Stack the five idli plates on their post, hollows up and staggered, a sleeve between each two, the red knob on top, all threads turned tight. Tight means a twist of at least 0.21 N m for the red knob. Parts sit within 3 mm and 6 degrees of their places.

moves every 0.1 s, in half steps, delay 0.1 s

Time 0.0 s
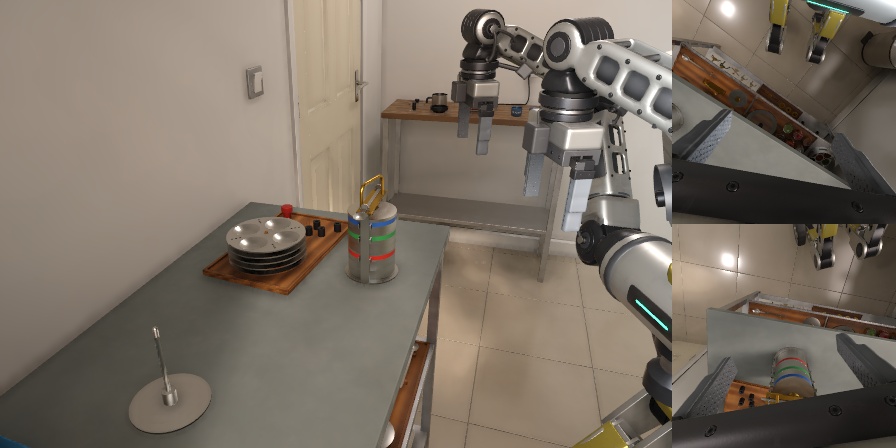C525 R565574493500600500507500400110e628553505 L572573410500600500508500400110e604544351

hold
R500496500 L500496500
R500486500e500486500 L500486500e500486500
R500474500e501472502 L500474500e500470500
R500462500e500462500 L500462500e500460500
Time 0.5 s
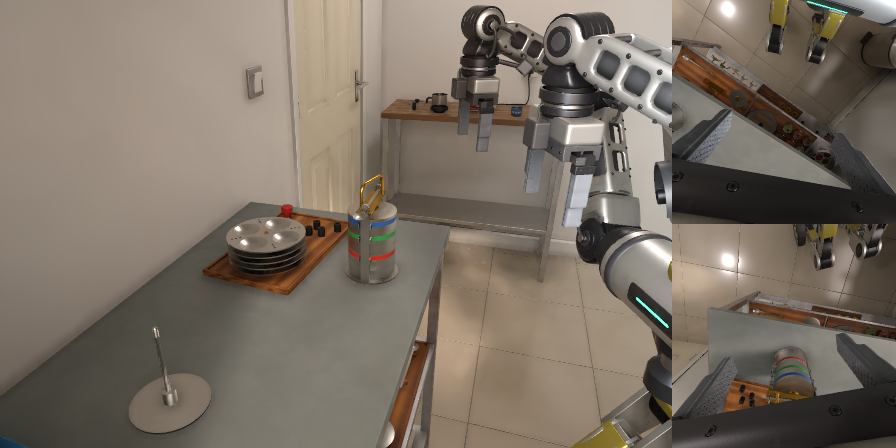C525 R565570493500600500507500400110e627550505 L572570410500600500508500400110e604541351

R500452500e499458496 L500452500e499460503
R500450500e496456495 L500448500e499460504
R500456500e499458498 L500456500e501460502
R500460500e500460500 L500462500e500460500
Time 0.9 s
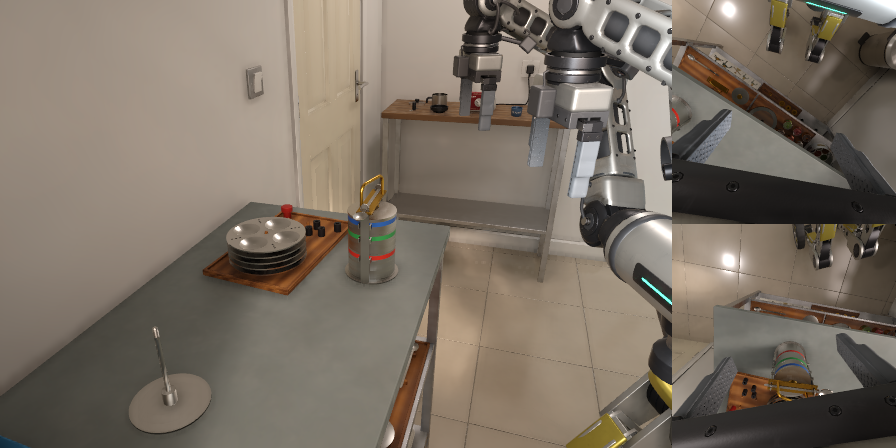C525 R565560493500600500507500400110e627540504 L572559410500600500508500400110e604532352

R500462500e500460500 L500462500e500460500
R500462500e500460500 L500460500e500460500
R500460500e500460500 L500460500e500460500
R500462500e501462502 L500462500e500460500
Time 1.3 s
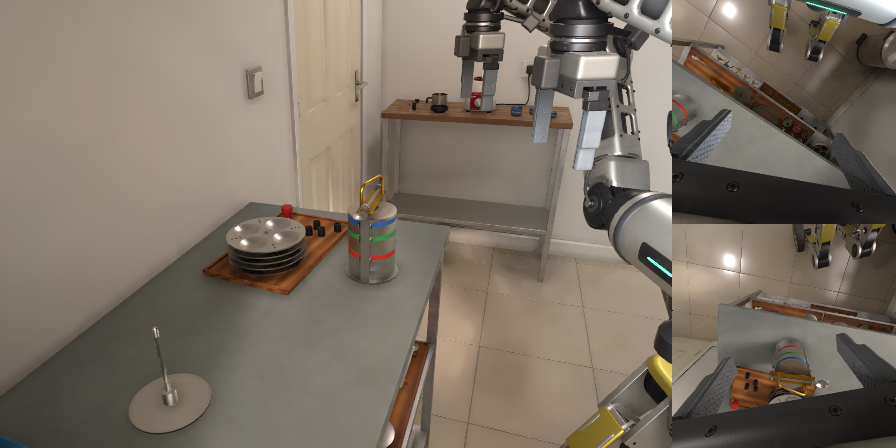C525 R565551493500600500507500400110e627531504 L572550410500600500508500400110e604523352

R500462500e501462502 L500462500e500460500
R500460500e500460500 L500460500e500460500
R500460500e500460500 L500462500e500460500
R500464500e501462502 L500464500e499460498
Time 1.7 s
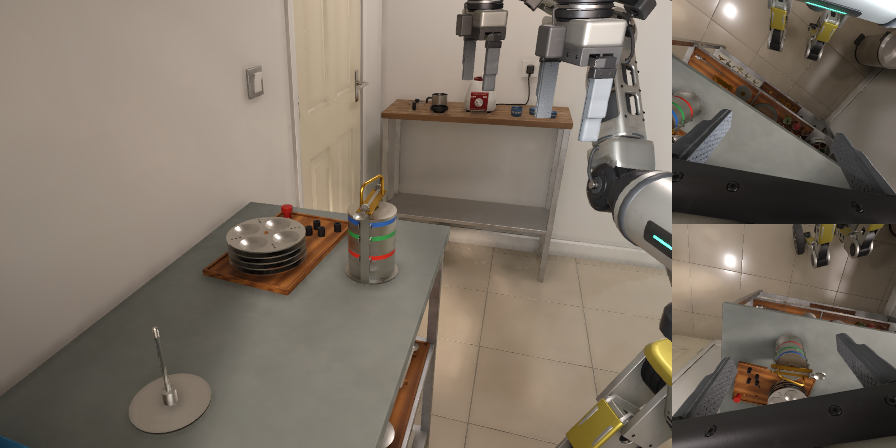C525 R565542493500600500507500400110e627522504 L572541410500600500508500400110e604514352

R500472500e504464505 L500472500e500460494
R500484500e504476505 L500484500e500472494
hold
hold
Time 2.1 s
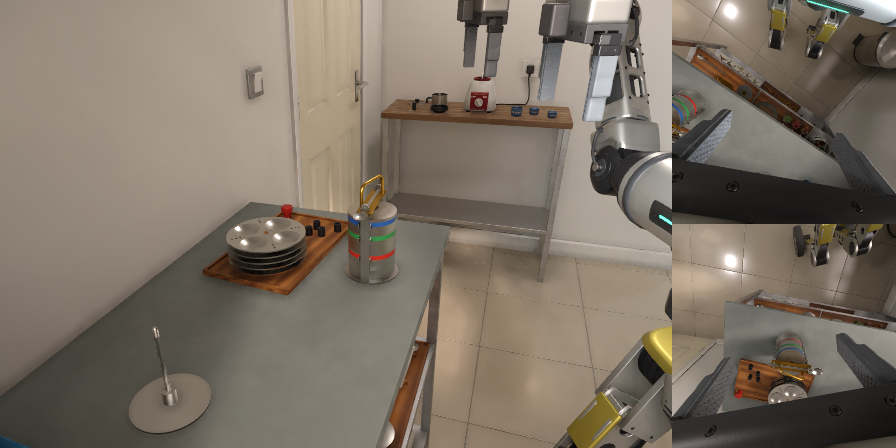C525 R565538493500600500507500400110e628517505 L572537410500600500508500400110e604508351

hold
hold
B500500501
B506500510
B516500526
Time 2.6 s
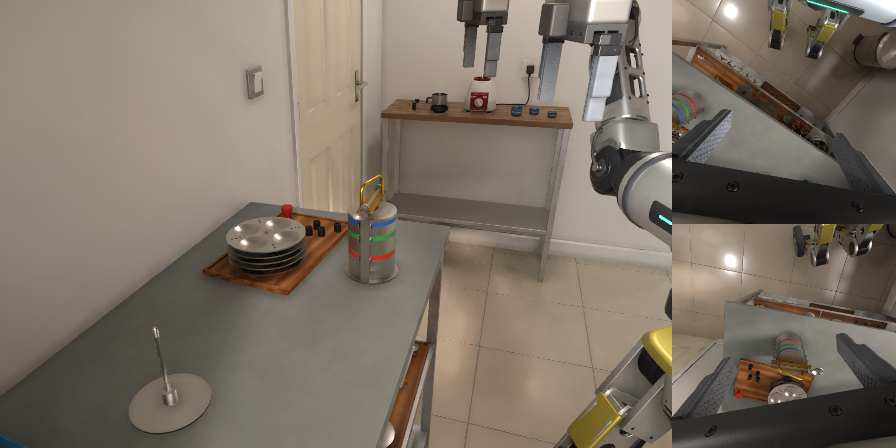C525 R564538493500600500509500400110e626517505 L572537409500600500509500400110e604508350

R493500498 B527501542
B532502552
R496500495 B532502552
B526501542
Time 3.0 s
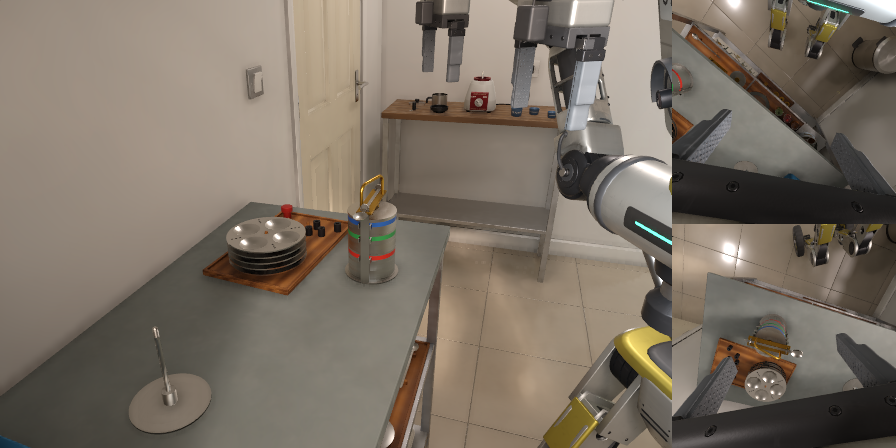C525 R538538478500600500523500403110e598517499 L558538397500600500523500403110e600508344

B515500524
R504500505 B506500504
R506498506 B505500486
B511500469
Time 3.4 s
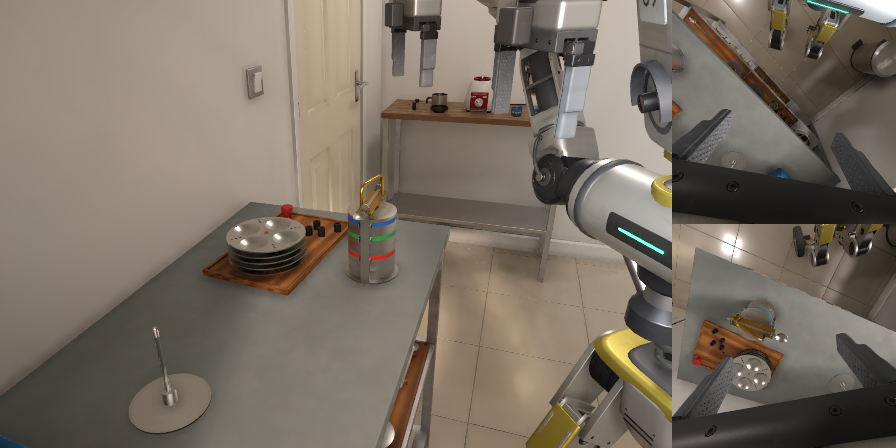C525 R532538474500600500526500403110e591517497 L555537394500600500526500403110e596508342

R498502501 L496500501 B518499455
R496502501 B525499444
L499500503 B528498437
R501500502 B530498433
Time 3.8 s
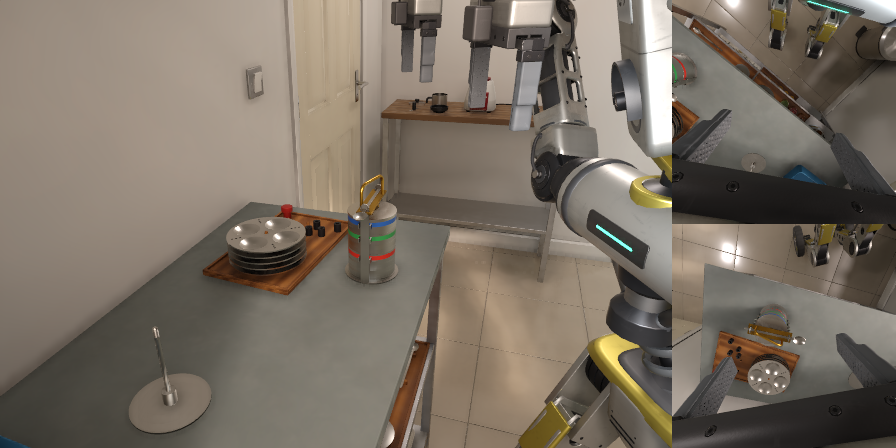C525 R535538487500600500509500400110e598517500 L544537404500600500510500400110e577508345

B529498433
B527499438
B523499447
B518499459
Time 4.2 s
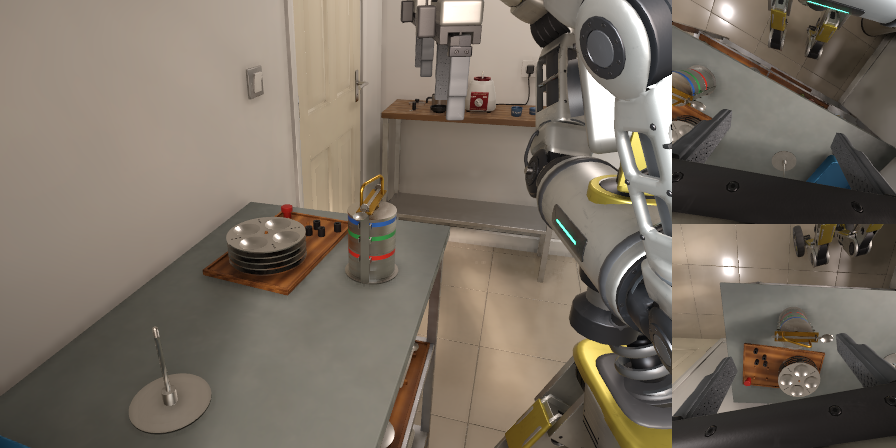C525 R541538500500600500490500400110e605518501 L533537417500600500490500400110e555508353

R499498498 B511499474
hold
L501500497
R501500497
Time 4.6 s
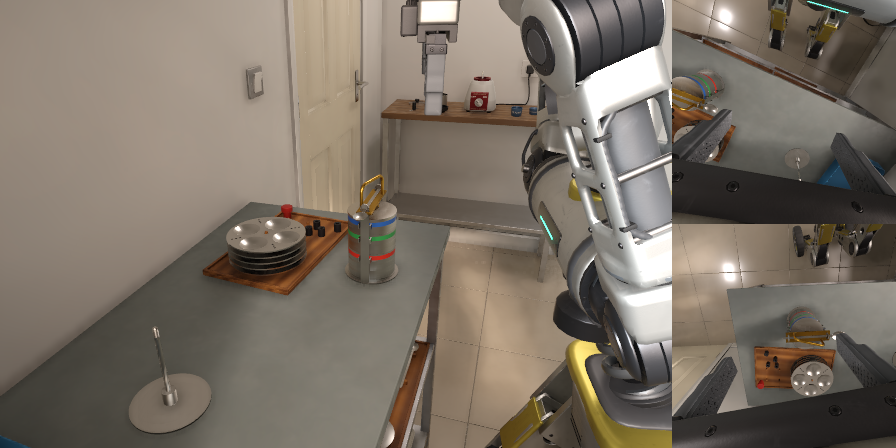C525 R543538504500600500485500401110e606517501 L532537421500600500486500401110e550508356

hold
hold
hold
hold
R493530509480494509460e506542549 L503520508511488490460
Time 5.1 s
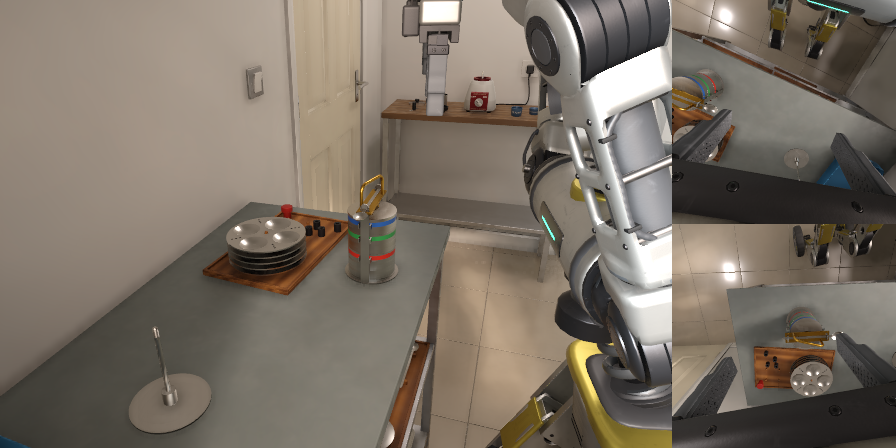C525 R543538503500600500486500401110e606517501 L532537421500600500486500401110e550508356

R485558518458488521460e514584588 L503540516523474480460
R477568520447490531460 L495550516528462469460
R470564510443494537469 L486554507531456460460
R460550499440500540500 L475556500531452454461e450530428
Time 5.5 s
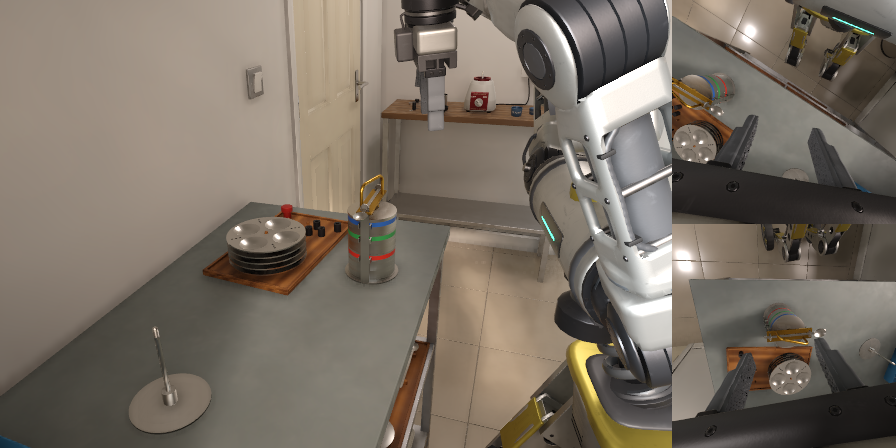C525 R539550507483593468495467406052e610540521 L531546424516597519510518402039e542512344

R452536495440506540500 L466554501527454450500e453536436
R455518492449508530500e487622541 L470546504521462457500
R458504489458508521500e486576520 L476538504514470468500
R463496485463506517500e504532505 L479534501513474470500
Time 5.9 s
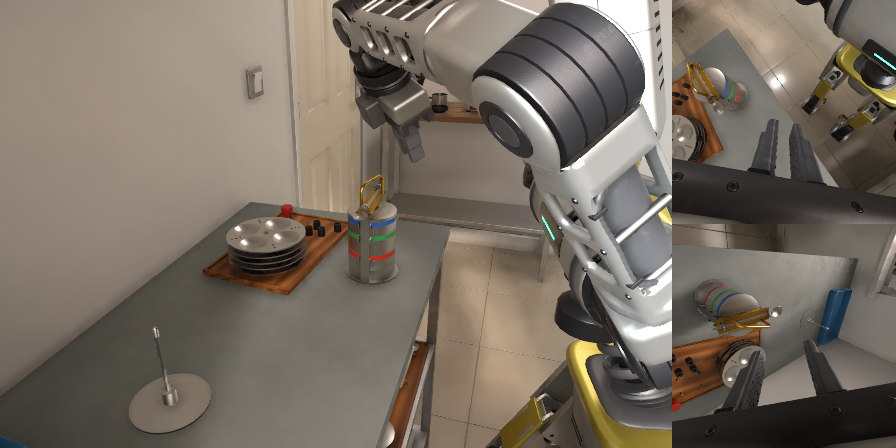C525 R529557505460565435505431428044e608566531 L525558424536582545547525415014e534519333

R456490483457506517500e513516500 L477542506514470466500
R440476478441510514500 L469556513517462456500
R429460472431508509500 L462566519518456447500
R424448463429504501500 L462572524515452444500
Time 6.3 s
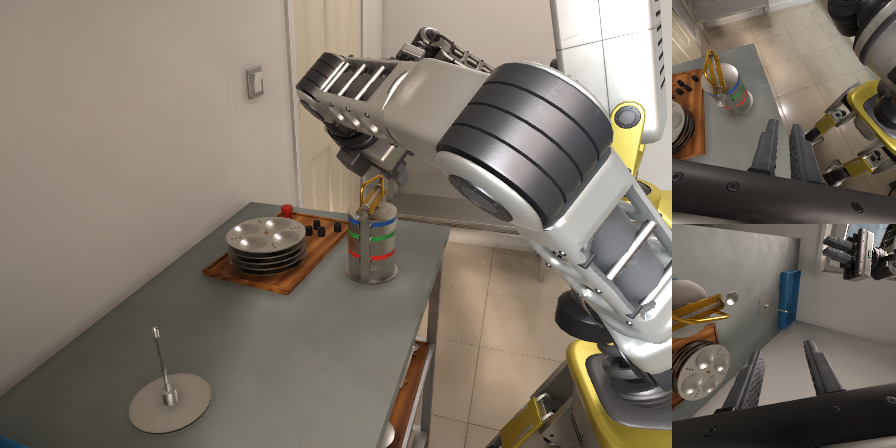C525 R518553500450531419510409459044e606570531 L519568426544563564574515434014e525530326

R424440457432498492500 L464574531513452445500
R429436453437490484500 L467574539513450447500e460572488
R433436447444486479500 L466574543511448447500e462574494
R439438439451482475500 L466572548510448448500e461584499
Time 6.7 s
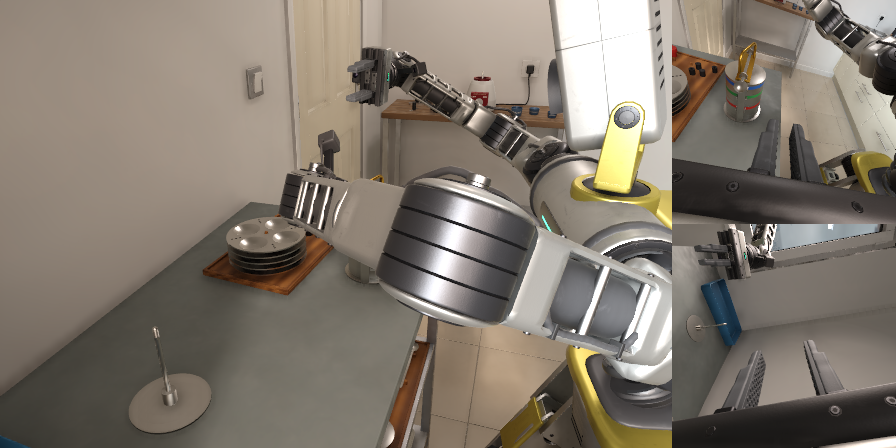C525 R500537489456488411500401513044e583585531 L510587435534534587594479472014e515547323

R443442433458480470500 L469568551508448449500
R445448428464478468500 L470564553506446449500
R449454425469478466500 L471556550506446451500
R452464423478478465500 L472550548505446452500
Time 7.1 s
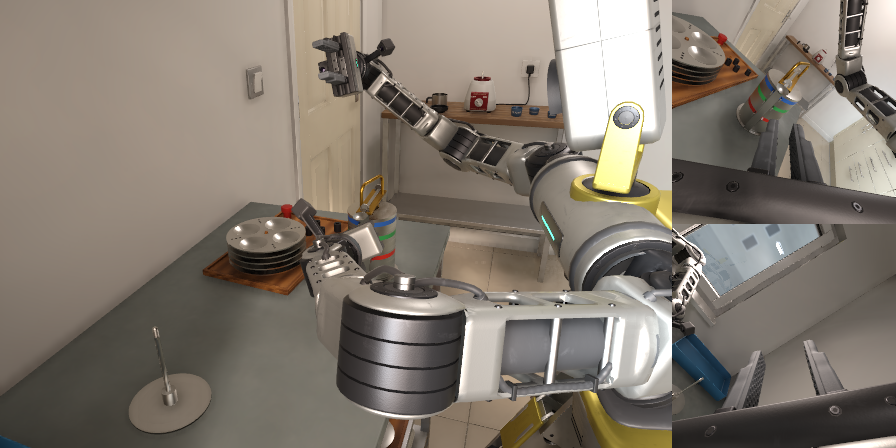C525 R489527475465474410475410536044e562586525 L504600445511522597585448503014e508571324

R456470420481478464500 L473542543505446452500
R455478414485480463500 L474536536505446452500
R456484409489480462500 L473532526504444450500
R457492407493482462500 L474528517501444449500
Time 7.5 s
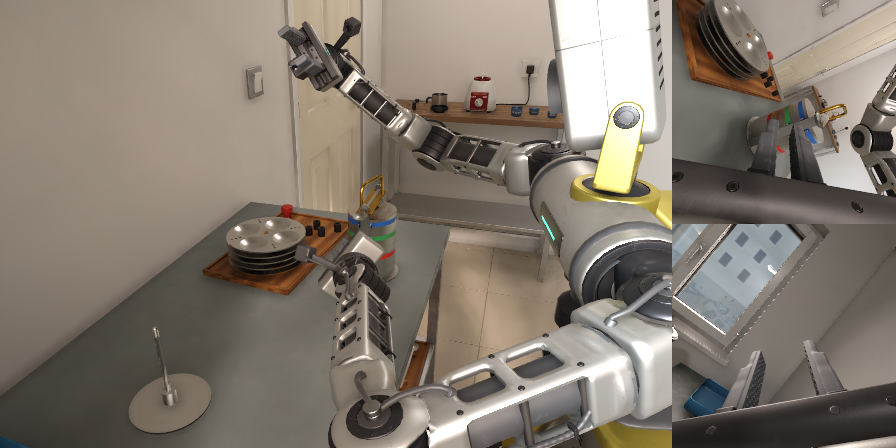C525 R479521456472471408445426540044e547581516 L498611454479522595552420530014e511604330

R459502406498484463500e455466463 L477528508501444447500
R463512405501486461500 L485530499498446446500
R464520407503488461500 L492530488497450448500
R464530409506492462500 L498530482496456451500
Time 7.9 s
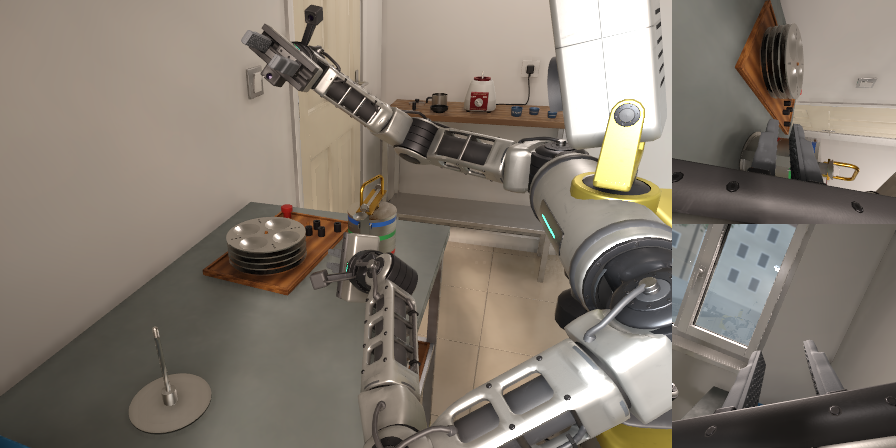C525 R470522434476478405421447532044e538574506 L494617455454537581500409542014e517618342

R464540409510494463500 L500526483496466459500
R466548412513496464500 L501514491498482477500
R466558419514498466500
R466566425516502467500
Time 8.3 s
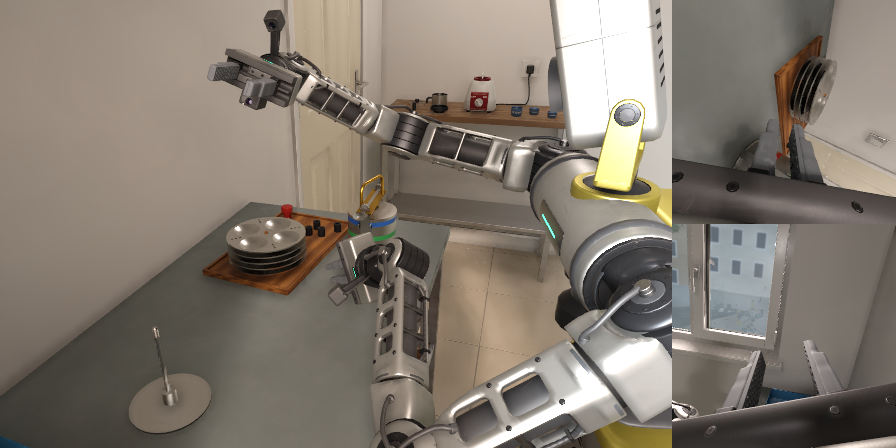C525 R462531414477492403408469525044e531569496 L494622452449550570470413540014e519621346

R466576431518504466500
R468582439521506468500
R468590450524508471500
R469594460524510473500
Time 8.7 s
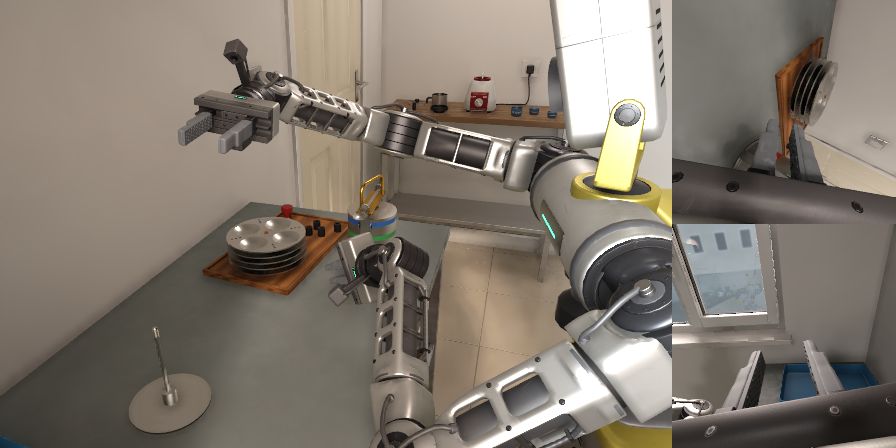C525 R454551398474516405404492525044e527565486 L494622452449550570470413540014e519621346

R468600469525512474500
R468602479526514478500e490488465
R470606491527516480500e491488469
R470606504528516482500
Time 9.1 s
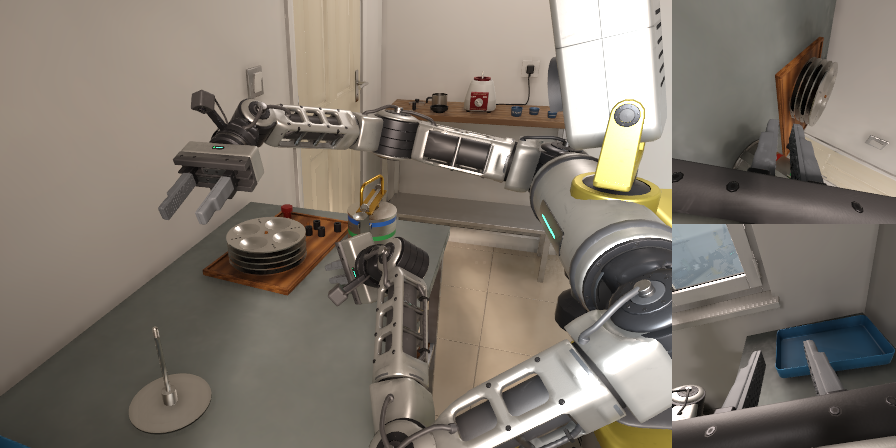C525 R448571393470537412406502533044e524563479 L494622452449550570470413540014e518621346

R471606514530516483500
R471604527531518485500
R473602539532518489500
R475598549533516491500 L500500500
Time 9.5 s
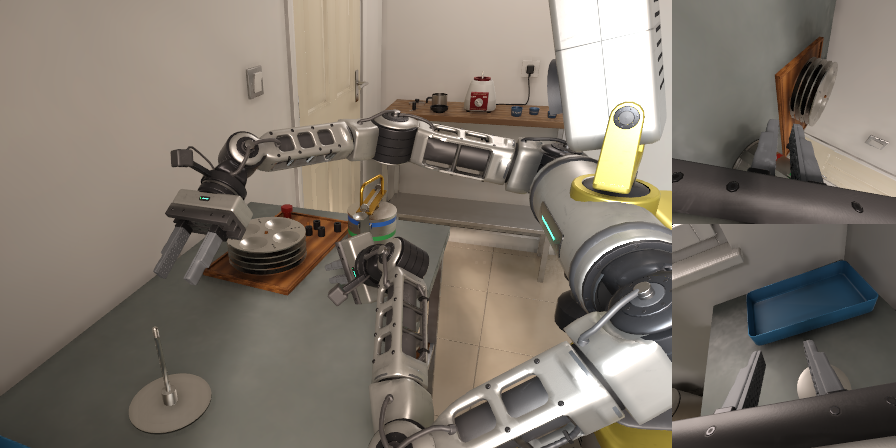C525 R441595397465559427411504546044e523564473 L494622452449550570470413540014e518621346

R480580545527514493500
R489540523515508495500
R496510506
R500500500
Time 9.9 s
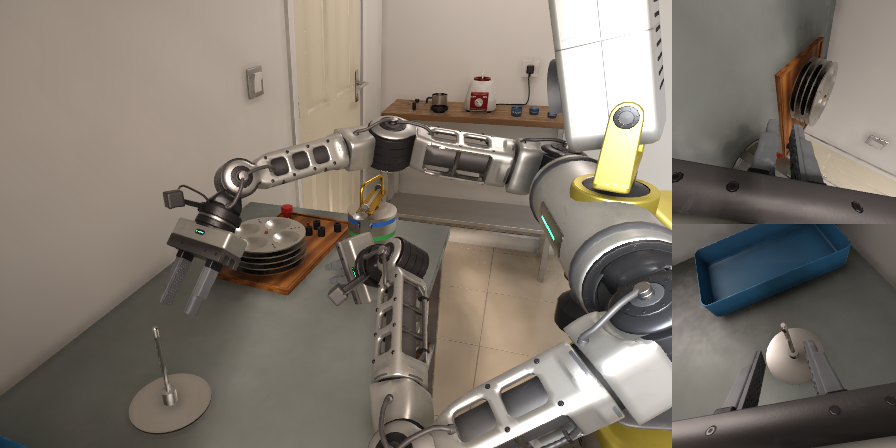C525 R438608405463571441415500553044e522566471 L494622452449550570470413540014e518621346

hold
R497502497
R487508487
R482516479
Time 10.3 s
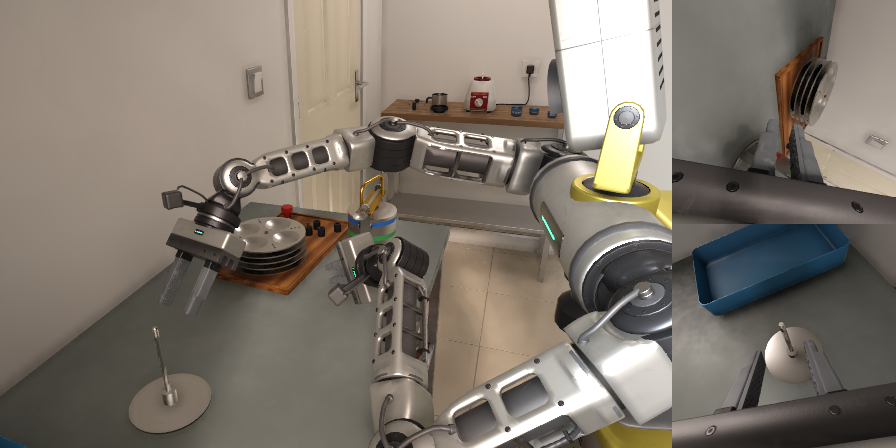C525 R437609404463572441415500553044e521567468 L494622452449550570470413540014e518621346

R483524476
R486526477
R487526479
R487526479
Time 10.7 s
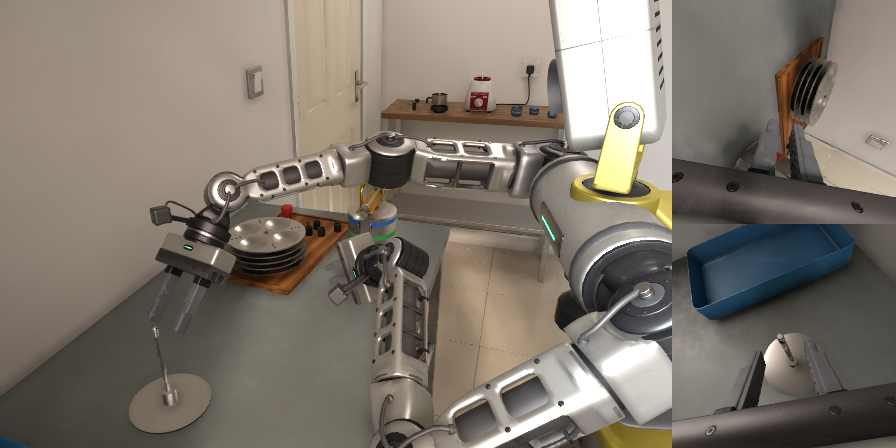C525 R433614399463572441415500553044e520572458 L494622452449550570470413540014e518621346

R484524478501500502500
R488520483
R495510491
hold
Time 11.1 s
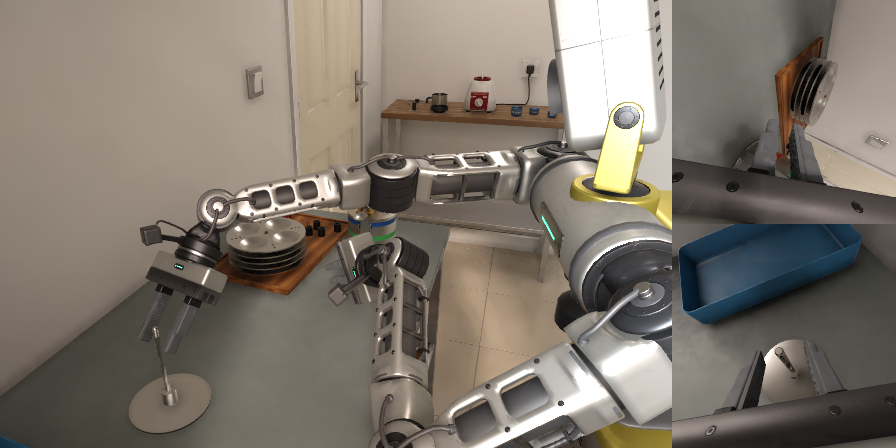C525 R431619395463572441415500553044e521577447 L494622452449550570470413540014e518621346

R500500500
R500500500500500500460
R500500500500500500460
R500500500500500500464
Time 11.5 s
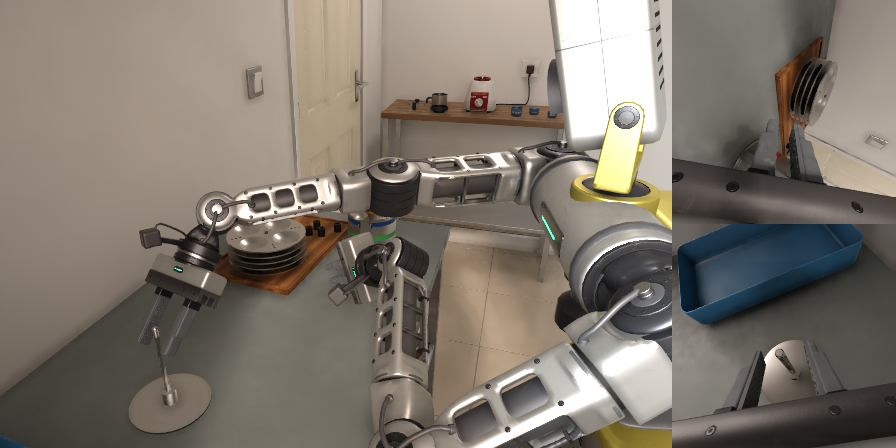C525 R431619395463571441415500553021e521577447 L494622452449550570470413540014e518621346

hold
hold
hold
R503482503
R510468509500498500500
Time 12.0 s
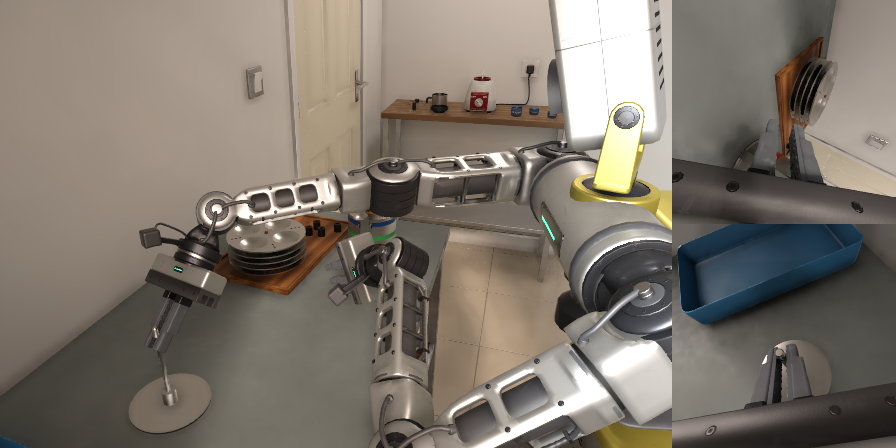C525 R431618395463572441415500553008e521576449 L494622452449550570470413540014e518621346

R523468524498494501500
R541482532498490501500
R554492545500486500500
R564498552500482500500
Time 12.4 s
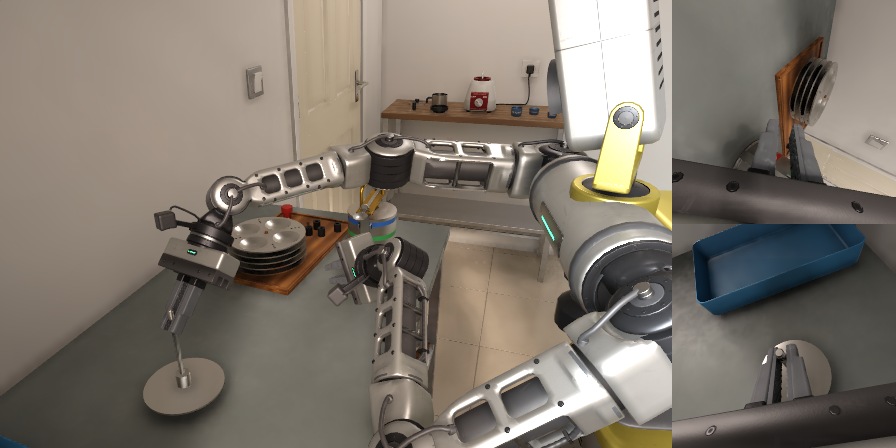C525 R439614402467571438412500547008e521570469 L494622452449550570470413540014e518621346

R570500556500482500500
R572500556500482500500e531486591
R561506547498484501500e526496569
R540510531498488501500e519502544
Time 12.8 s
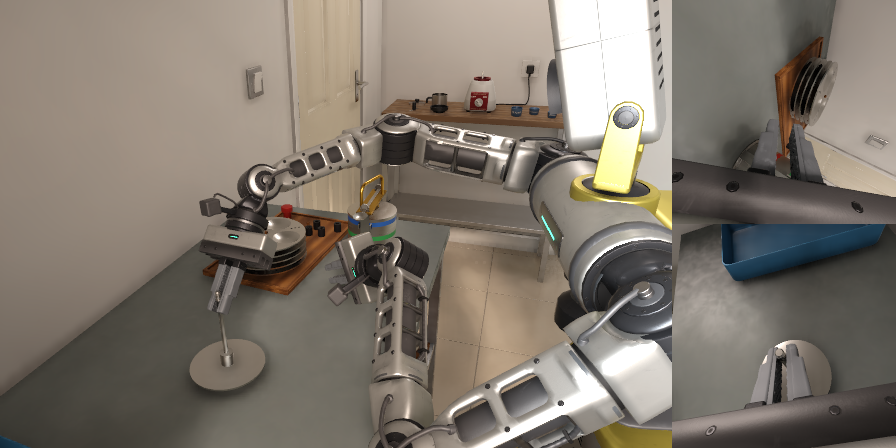C525 R454615414475571434406500535008e527568489 L494622452449550570470413540014e518621346

R520514516
R508516506500498500500
R503512501
R500504500500500500537
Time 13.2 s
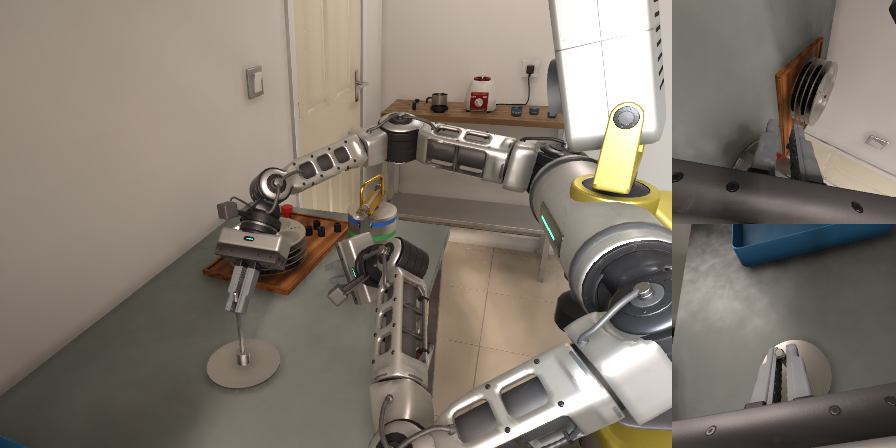C525 R456619416477571434406500533008e529569492 L494622452449550570470413540014e518621346

R500500500
R500502500
R500504500
hold
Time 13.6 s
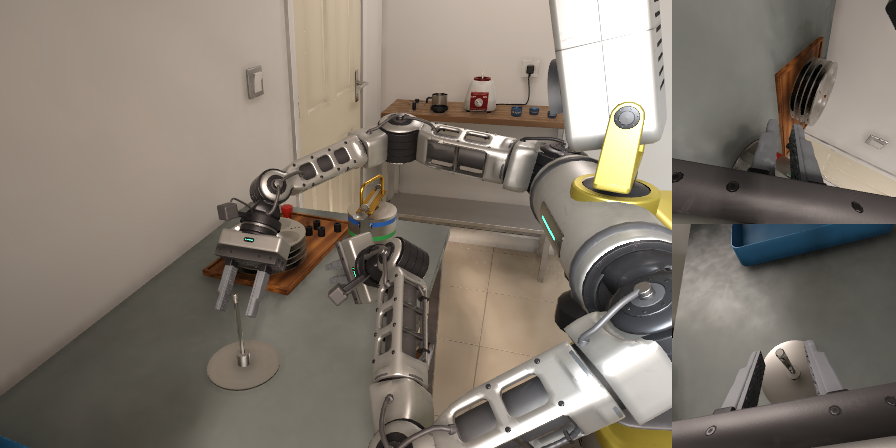C525 R456619416477571434406500533045e529569492 L494622452449550570470413540014e518621346

R503490509
R508474525
R516458539
R517448549500500500490
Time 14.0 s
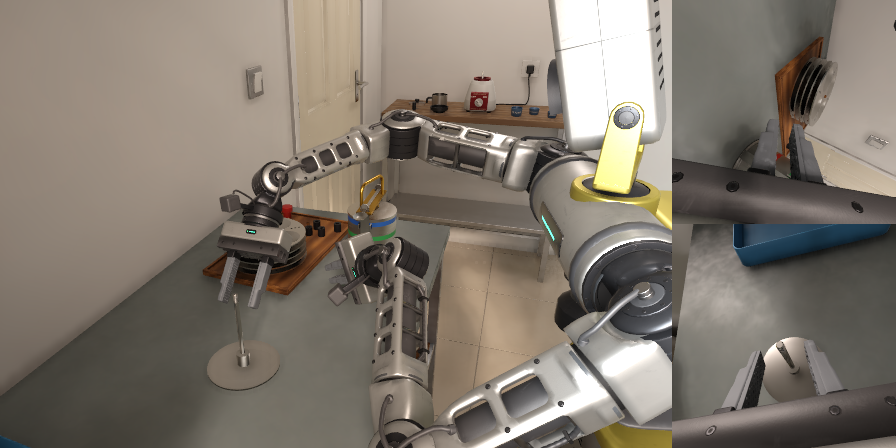C525 R458613421477571434406500533045e531566496 L494622452449550570470413540014e518621346

R518466566502504499500
R517498585504510499500
R515520599505516496500
R514524603507518496500
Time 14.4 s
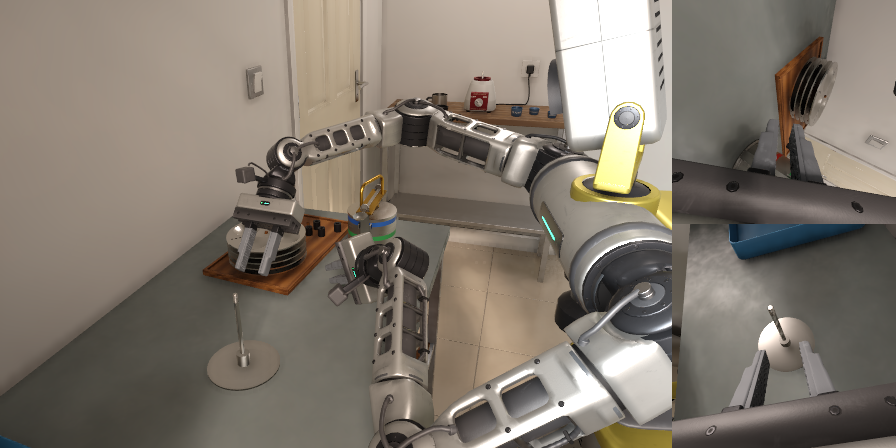C525 R462611439473573437408500540035e540565508 L494622452449550570470413540014e518621346

R516522602507520496500e550494546
R519520604505522496500
R519518604506522498500 L492500513
R521516605506522498500 L478502533
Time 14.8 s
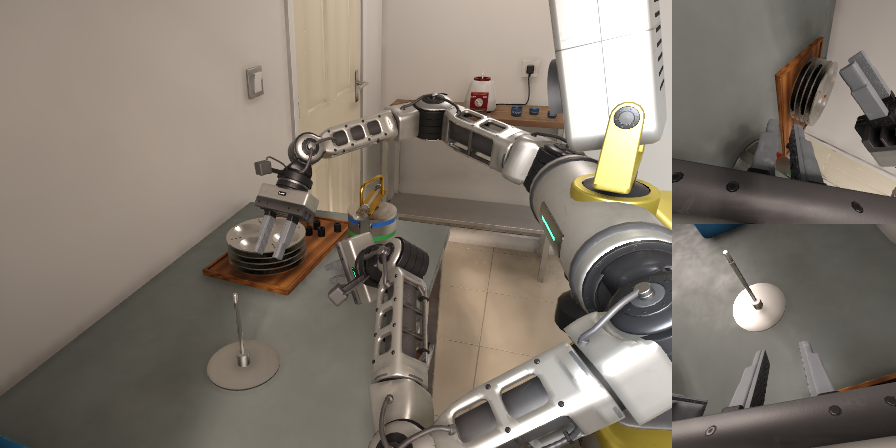C525 R466616462465576446416500554035e552565518 L494622453449550570470413540014e518621347

R523514604505524496500 L464502555
R525512603504526494500 L451502574
R527514603504526494500e553498526 L445502585
R529512602503528497500 L443504587
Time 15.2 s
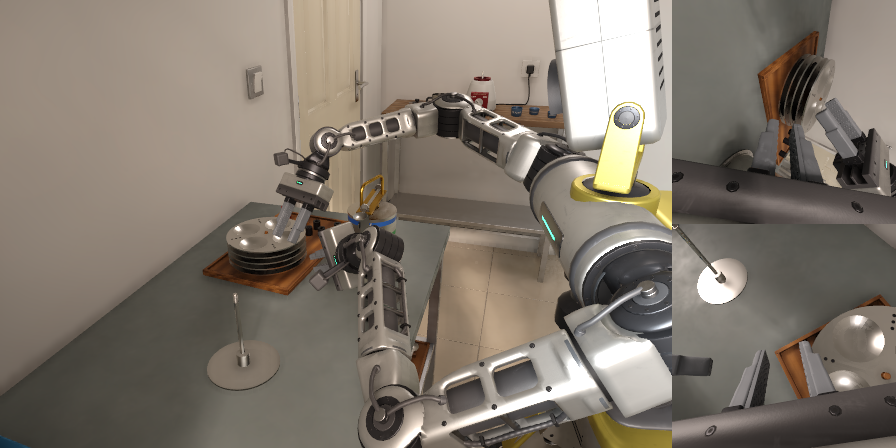C525 R471619486458579456428500570035e564565525 L483622468449550570470413540014e516616361

R531512602503528497500 L452502576
R533516603504528494500 L463502559
R533520601504528494500 L474500536
R532522599504528494500 L490500514
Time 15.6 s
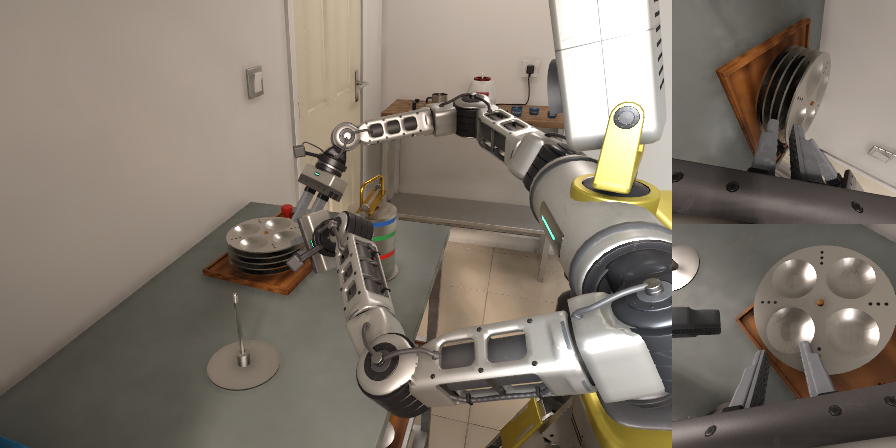C525 R478622508452582468445500584035e576568530 L475623481449550570470413540014e517610374

R532528599504526492500
R529536596504524492500 L500500500
R526538586504520492500
R521532573504516492500e504502501
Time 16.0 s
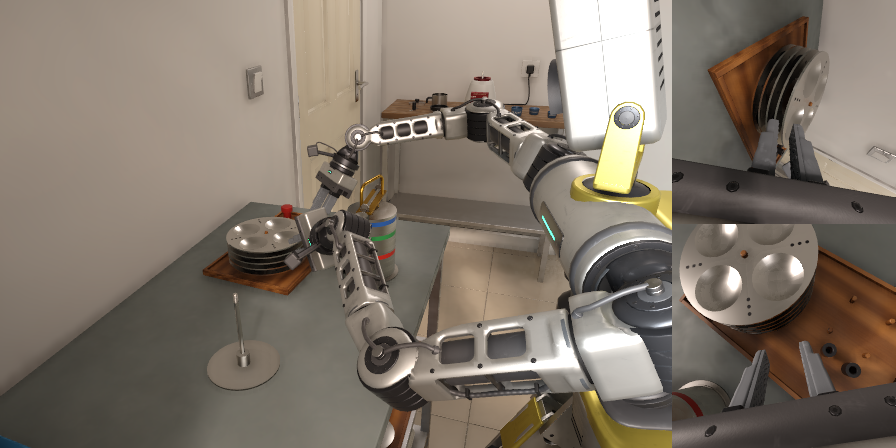C525 R485629529452585479461500592035e582572531 L474623482449550570470413540014e517610374

R512522547502510495500e502498499
R504508518e496496499
Re500498500
hold
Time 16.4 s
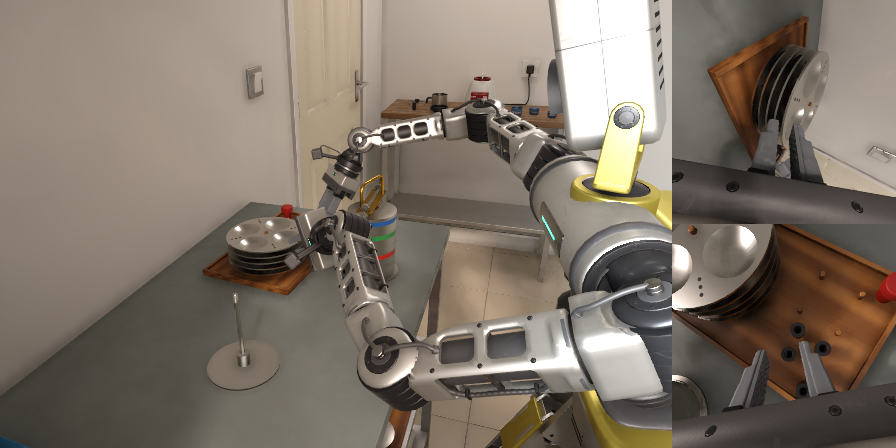C525 R486632536453586482465500594035e582571531 L474623481449550570470413540014e517610374

hold
L498502501
L493504509
L485508518
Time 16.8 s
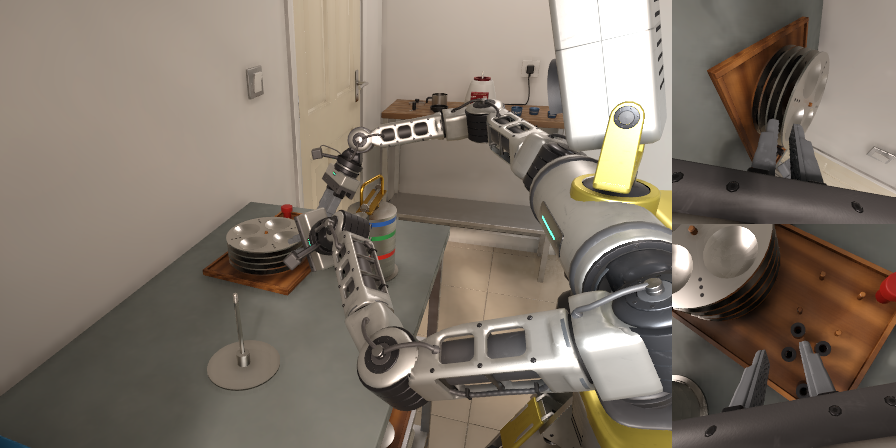C525 R486632535453586482465500594035e582571531 L474623482449550570470413540014e517610375

L482510521
L481510519
L484510516
L490508514
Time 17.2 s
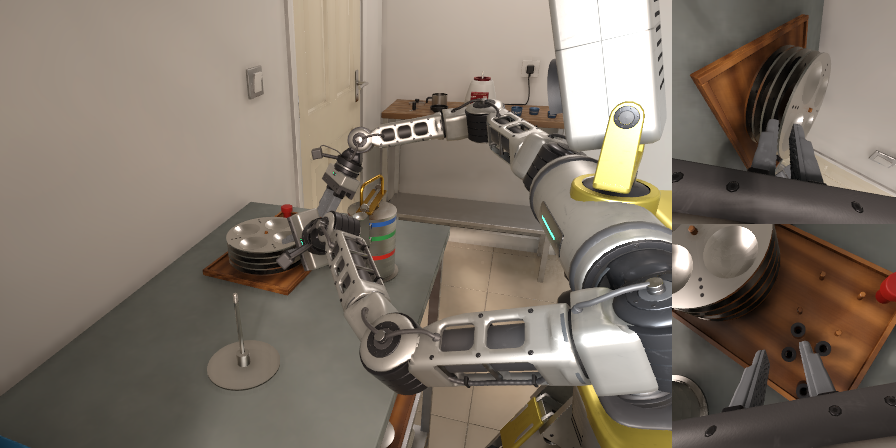C525 R486632535453586482465500594035e582571531 L470625487449550570470413540014e518608380

L493506511
L494502508
L495500504
L499500503501500502500
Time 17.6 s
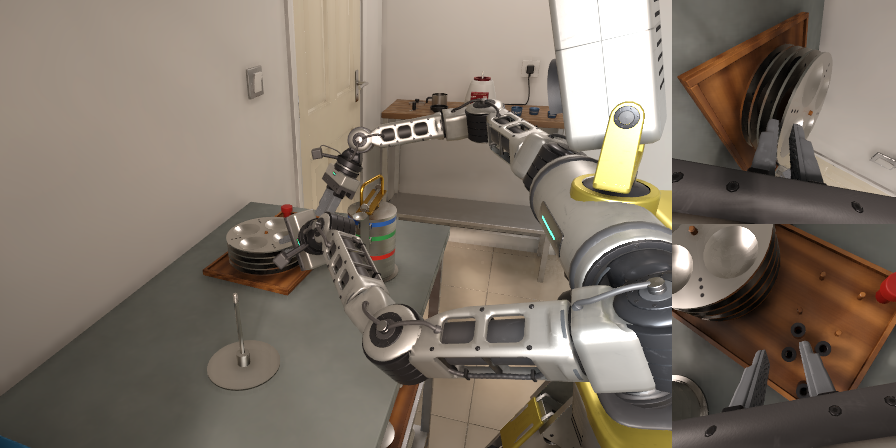C525 R486632535453586482465500594035e582571531 L468626488449550570470413540014e519607382

L499498503509500507500
L500496500517500513500
L497494499523500517500
L498494501527500518500
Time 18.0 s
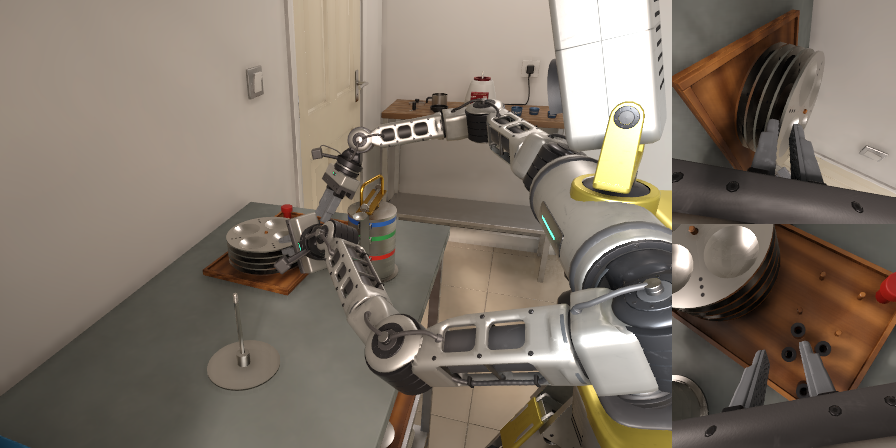C525 R486632535453586482465500594035e582571531 L468625488445537575479407530014e521612379

L499494503527500518500
L499496503525498519500
L499496503525498519500
L499498503522500516500
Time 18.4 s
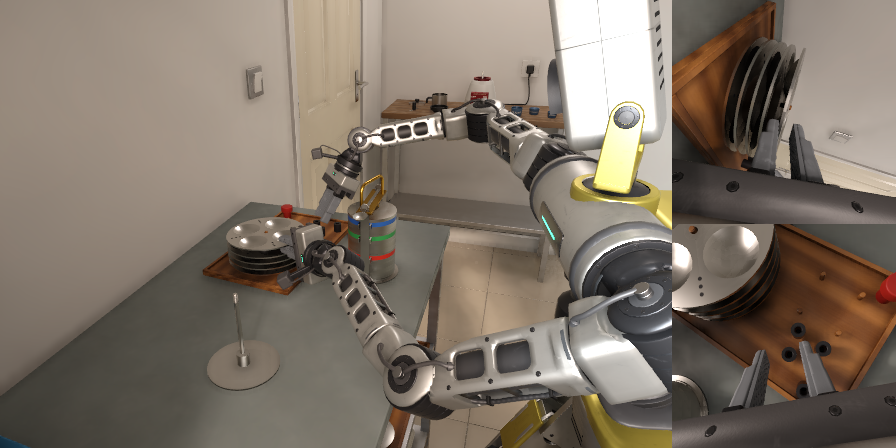C525 R486632535453586482465500594035e582571531 L468624489441513580492401510014e529623379

L498500501512500511500
hold
hold
hold
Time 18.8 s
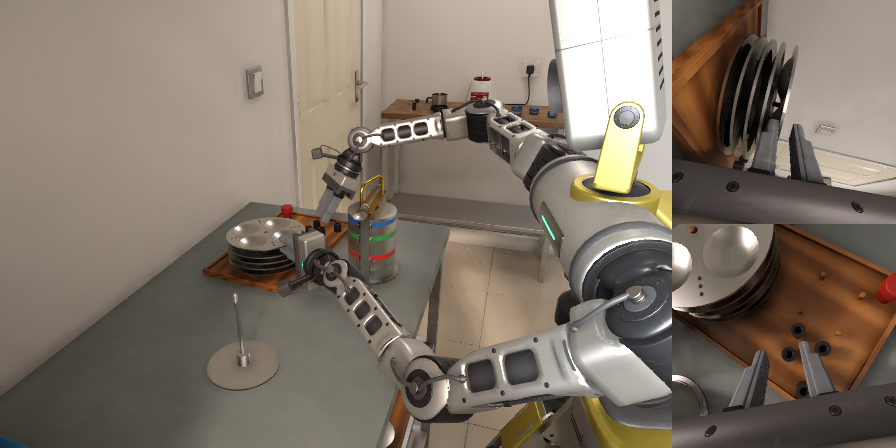C525 R486632535453586482465500594035e582571531 L468624489441506580497400505014e532626381

L500500500500500500486
hold
hold
hold
hold
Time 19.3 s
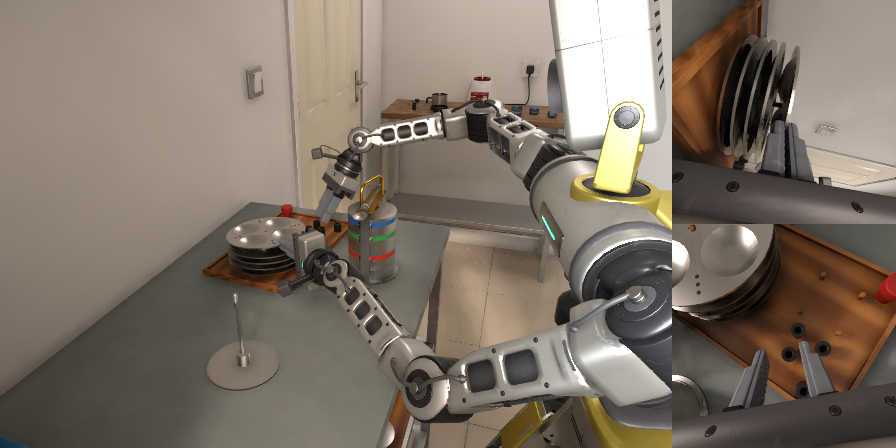C525 R486632535453586482465500594035e582571531 L468624489441506580497400505002e532626381

hold
L500490500506500504500
L501480497509500507500
L502468487508500506500
L501460472
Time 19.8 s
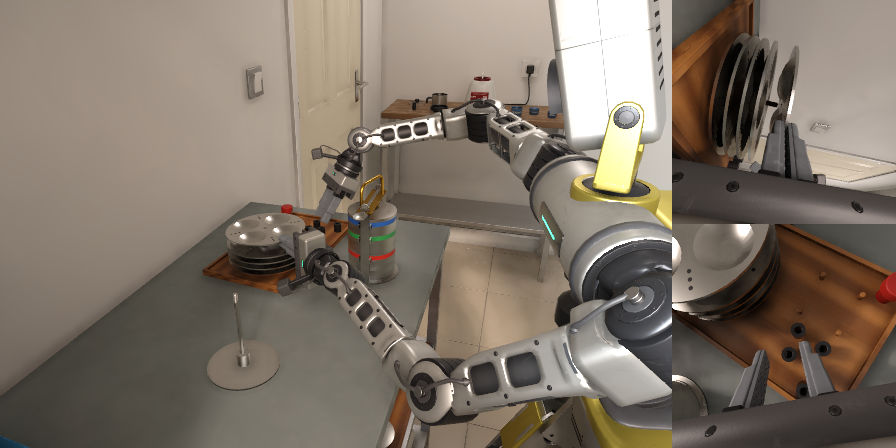C525 R486632536453586482465500594035e582571531 L468620488441500581500400500002e534627380

L498464444501496502500
L499472418501492502500
L502474406503490501500
L501474404503492501500
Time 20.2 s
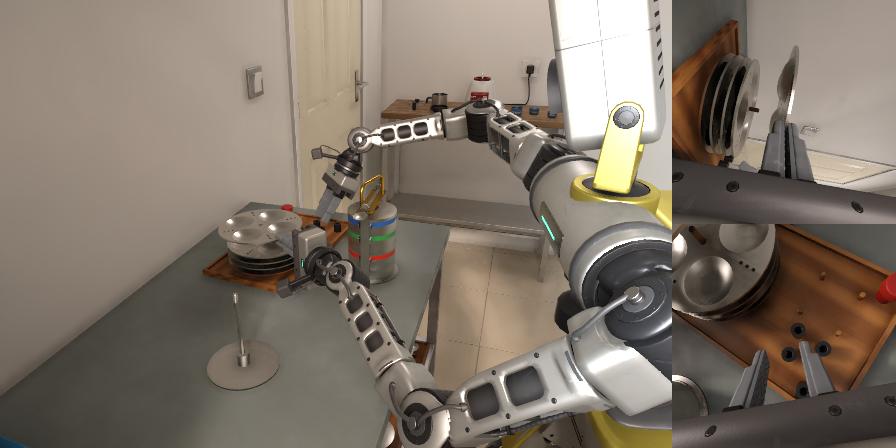C525 R486632535453586482465500594035e582571531 L468614472437500577500400500002e530631365

L501474404503494501500
L503474404503494501500
L505476403503494501500
L505478403503494501500
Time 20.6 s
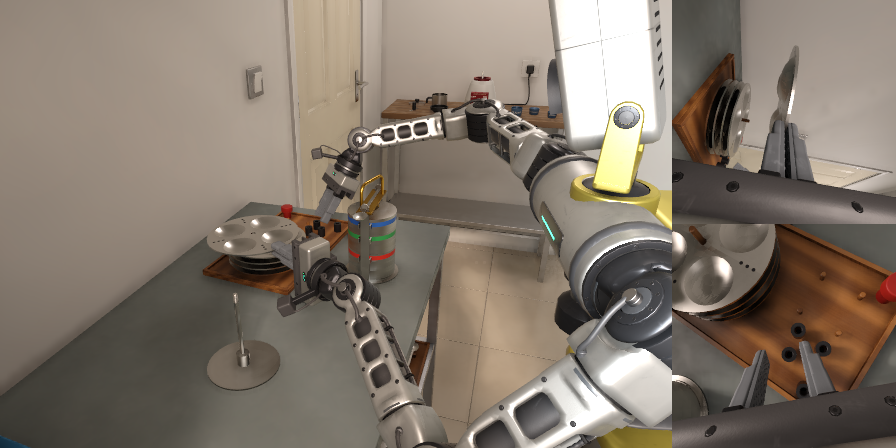C525 R486632535453586482465500594035e582571531 L469608451433499574501400499002e529633346

L504478401
L504480401501496502500
L505482403501494502500
L507486403500492500500
